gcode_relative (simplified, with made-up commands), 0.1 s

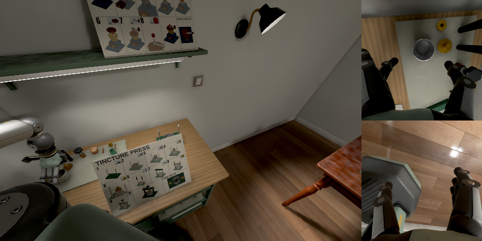R 66 -350 461, 9 -13 -99, -43 -90 8, 126, tips 0 -75 145, 23 74 147, 0 74 147, -23 74 147. L 202 757 956, -14 21 -97, 81 58 0, 102, tips 0 61 145, 23 -102 130, 0 -59 147, -23 -102 129. Base. Head 20 41. Camera 130 32 1585, 71 26 -65, 35 -94 0

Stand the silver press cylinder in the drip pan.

T2 G91 G1 X-0.5 Y0.5 Z0.0 A0.0 B0.0 C0.0 S102.1
